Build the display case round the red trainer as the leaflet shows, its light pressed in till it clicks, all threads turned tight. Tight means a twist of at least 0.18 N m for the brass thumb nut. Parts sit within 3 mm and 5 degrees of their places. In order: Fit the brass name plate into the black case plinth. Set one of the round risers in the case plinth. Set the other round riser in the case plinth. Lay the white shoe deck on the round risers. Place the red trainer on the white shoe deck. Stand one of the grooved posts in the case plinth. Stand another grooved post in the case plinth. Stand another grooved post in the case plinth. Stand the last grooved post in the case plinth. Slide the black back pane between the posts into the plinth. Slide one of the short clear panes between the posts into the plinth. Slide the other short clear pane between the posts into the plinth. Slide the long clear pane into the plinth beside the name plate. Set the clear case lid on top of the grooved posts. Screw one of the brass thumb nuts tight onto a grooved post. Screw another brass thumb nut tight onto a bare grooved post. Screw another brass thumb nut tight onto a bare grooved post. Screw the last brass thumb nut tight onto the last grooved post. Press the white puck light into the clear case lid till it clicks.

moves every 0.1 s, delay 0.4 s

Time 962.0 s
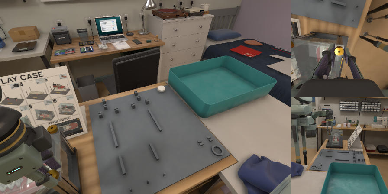C540 R443583281500600500542500409024e421546196 E471541

R500500500500556500500e498503502
R500500500500555500500e499501501
R501500500500556500500e501498499
R501500500500555500500e502497499
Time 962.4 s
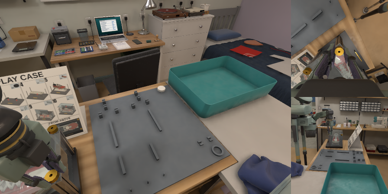C540 R443584281500600500473500404024e420547197 E471541

R501500500500555500500e501499498
R501500499500555500500e501500499
R500500499500556500500e498503501
R500500499500555500500e498503499
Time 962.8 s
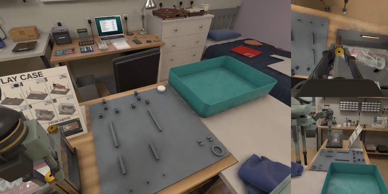C540 R443583281500600500411500454024e420548197 E471541

R500500499500556500500e500500499
R500499499500555501500e502498498
R500499499500555501500e502497499
R500499499501555501500e502499498
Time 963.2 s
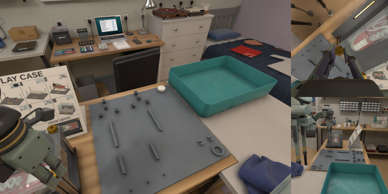C541 R443583281500600500405500532024e420548197 E471541

R500499499501555501500e498504500
R500499499500556501500e497504500
R499499499500556500500e500500500
R499499499500555500500e502498498
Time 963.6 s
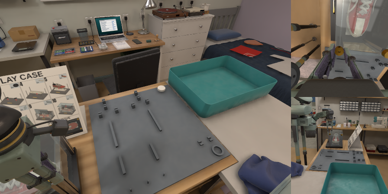C541 R443583281500600500458500591024e420547197 E471541

R499499499500556501500e502498498
R499499499501557501500e499503500
R499499499501554501500e498504501
R499499499500551500500e491512506
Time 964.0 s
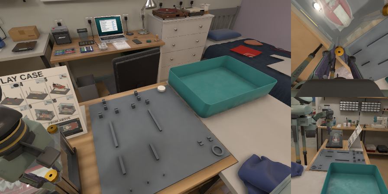C541 R443583281500600500537500593024e419548197 E471541

R499499500500533500500
R499499500500512500500
hold
hold
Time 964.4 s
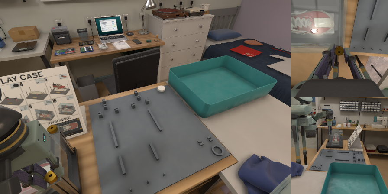C540 R443583281500600500593500537024e419549197 E471541

R499500500500498500511
R499500500500494500500
R499500500500476500500e513483490
R500500500500457500500
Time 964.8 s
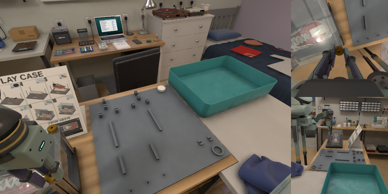C540 R443583281500600500600500508024e416552200 E471541

R501499499500447500500
R500500500500445500500e521476489
R499500500500445500500e511488495
R500500500500446499500e502498499
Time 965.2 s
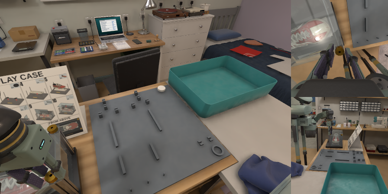C540 R443583281500600500597500523035e418550198 E471541

R500500500500446499500e499502500
R500500500500446500500e498503501
R500500500500445500500e498503501
R500500500500445500500e498502501
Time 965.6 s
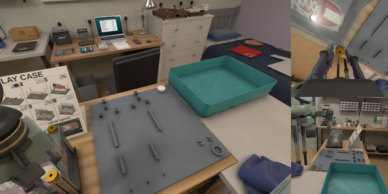C540 R443584281500600500553500585035e427540193 E471541

R500500500500446500500e501499499
R500500500500446500500e502498499
R500500500500445500500e500500500
R500500500500445500500e498502501
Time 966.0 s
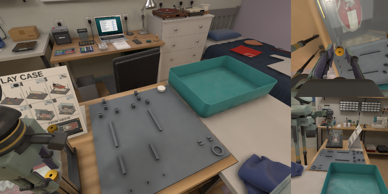C540 R443583281500600500475500597035e426540193 E471541

R500500500500445499500e498503501
R500500500500445499500e498502501
R500500500500446500500e503497499
R500500500500445500500e504496499
